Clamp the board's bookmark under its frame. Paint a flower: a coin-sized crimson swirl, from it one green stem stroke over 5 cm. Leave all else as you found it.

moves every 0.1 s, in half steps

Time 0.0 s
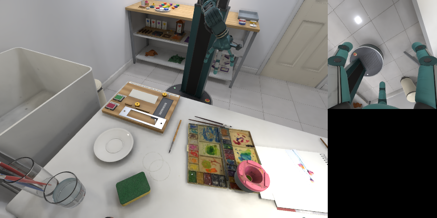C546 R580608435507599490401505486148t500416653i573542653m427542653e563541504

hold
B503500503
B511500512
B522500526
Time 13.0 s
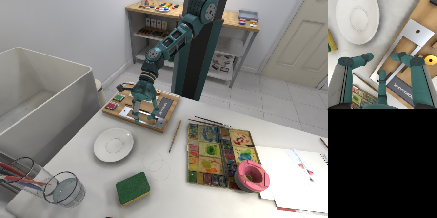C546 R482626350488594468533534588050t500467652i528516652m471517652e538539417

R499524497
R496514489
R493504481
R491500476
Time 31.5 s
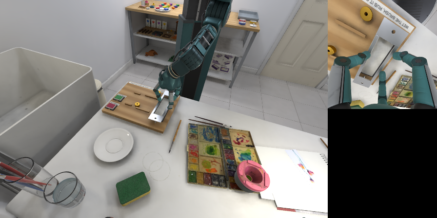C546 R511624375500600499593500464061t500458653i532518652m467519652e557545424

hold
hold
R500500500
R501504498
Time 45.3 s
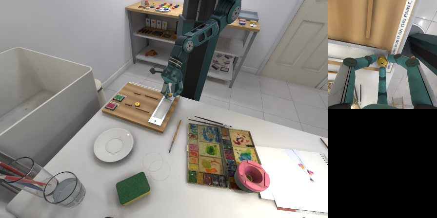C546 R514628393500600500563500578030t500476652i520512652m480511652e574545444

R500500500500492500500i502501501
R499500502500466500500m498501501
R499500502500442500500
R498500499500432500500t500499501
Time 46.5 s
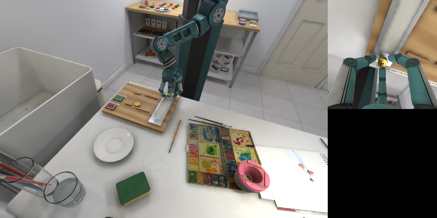C546 R514628393499600499407500537033t500475653i521512653m478513653e552545430

R500500500501382498500
R500500500502382501500
R500498500502382501500
R500498500500382500500
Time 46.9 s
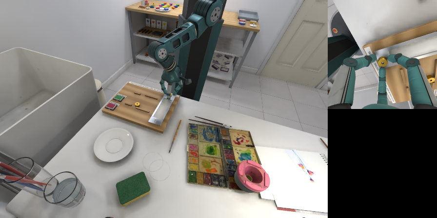C546 R514628393500600500411500455033t500475653i521512653m478513653e546543423

R501500498501382498500
R501500498500382500500
R500500500500382500500
R502500501500384500500
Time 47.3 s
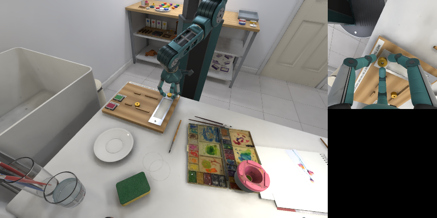C546 R514628393500600499475500403033t500475653i521512653m478513653e549543421

R502500501502384501500
R502500501502382501500
R502500501500382500500
R502500501500382500500
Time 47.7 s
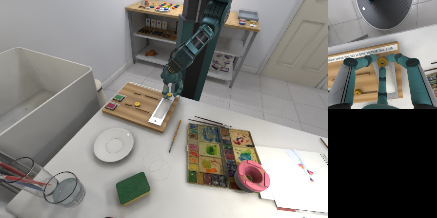C546 R514628393501600500556500417033t500475653i521512653m478513653e557545427

R501500503500382500500
R499500502498382499500
R502500501498384499500
R502500501497384501500
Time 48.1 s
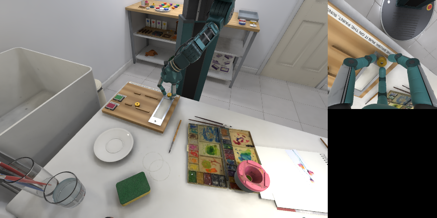C546 R514628393501600501599499487033t500475653i521512653m478513653e566546439

R500500500497398501500
R500500500497416501500
R500502500498428499500
R499502502500444500500
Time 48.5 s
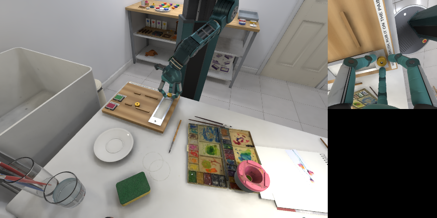C546 R514628393501600500589499545033t500475653i521512653m478513653e571545445

R497500501499470502500
hold
hold
Rt500503500i498499500m502499500
Rt500506500i495497500m505497500
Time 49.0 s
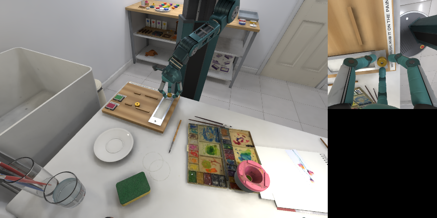C546 R514628393500600500586500552033t500475653i521512653m479512653e573545445

Rt500506500
Rt500506500i495497500m505497500
Rt500502499i498499499m502499499
Rt500507497i493496496m508496496
Rt500513493i485492491m515491491
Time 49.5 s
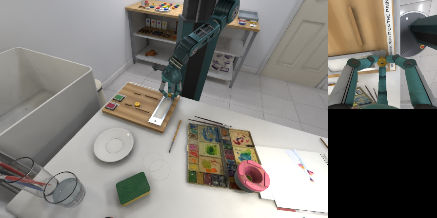C546 R514628393500600500586500552022t500480653i516509652m483510652e573545445

Rt500517491i481489488m520489488
R500498500500504500500
R502498501500526500500m518490489
R502498501500550500500i482490490
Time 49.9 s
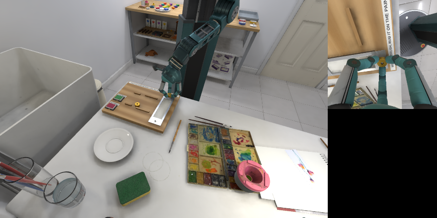C546 R514628393500600500589500546019t500482652i515509651m485509651e572545445

R502498501500566500500
R502498501500580500500
R502498501500600500500
R500498500500614500500
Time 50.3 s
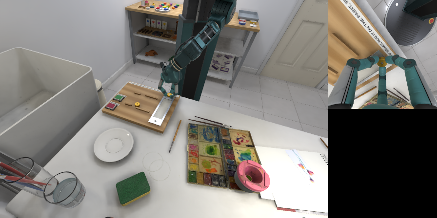C546 R514628393500600499600500491019t500482652i515508651m485509651e567546441

R500498500502618501500
R500498500503618499500
R500498500501618498500
R500498500501618498500
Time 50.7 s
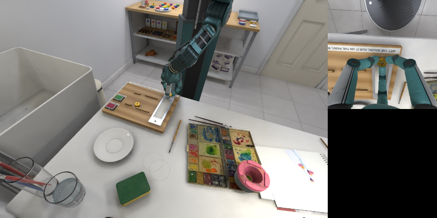C546 R514628393500600499559500419019t500482652i515509651m485509651e559545429

R502498501500620500500
R502498501500618500500
R499498502501618498500
R499498502501618498500
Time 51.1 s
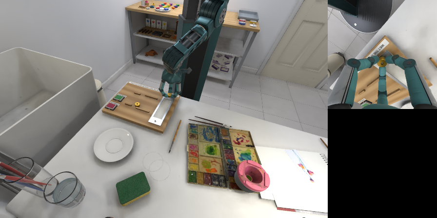C546 R514629393500600499478499402019t500482652i515509651m485509651e550543421

R501498503501618498500
R502498501500618500500
R501498503500618500500
R501498503500618500500
